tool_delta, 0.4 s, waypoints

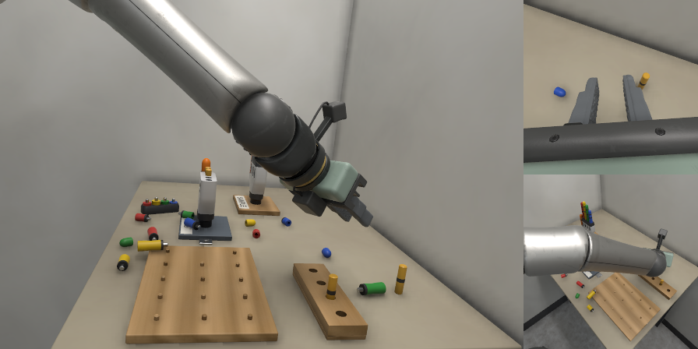R 159 169 574, 69 58 43, 59 -10 -80, 26. Base. Camera 281, 2 20 98, 100 -10 0

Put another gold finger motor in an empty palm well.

R494553531487510522500 B500500500
